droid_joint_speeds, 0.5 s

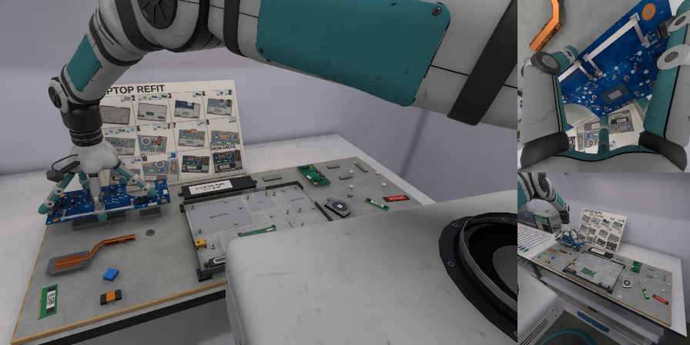R joints -36 75 47 0 58 31, 644 421 65, 0 1 -100, 100 7 0, 126, tips 0 -70 149, 113 -36 129, 42 58 148, -42 58 148, -113 -37 129. Torso joints 778. Base. Camera -2 248 501, 81 -27 -52, -29 -96 5

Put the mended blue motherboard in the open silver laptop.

[0.00, -0.01, 0.00, 0.00, 0.01, 0.00, 0.30, 0.000, 0.000, 0.000, 0.000, 0.000, 0.000, 0.000, 0.000, 0.000, 0.000, 0.000, 0.000, 0.000, 0.000, 0.000, 0.000, 0.000, 0.000, 0.000]
